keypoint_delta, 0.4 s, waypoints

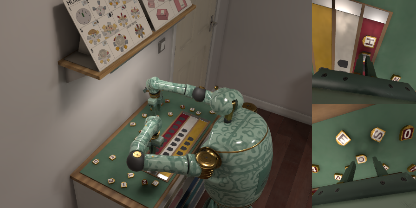R 47 1360 1700, 13 99 -7, 51 0 86, 51. L 23 1366 1350, 0 100 -1, -87 1 49, 8. Base. Camera 1407, 2 61 80, 100 -3 0

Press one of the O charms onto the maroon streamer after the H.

R500500500 L500509500496501501503501497 B500500500
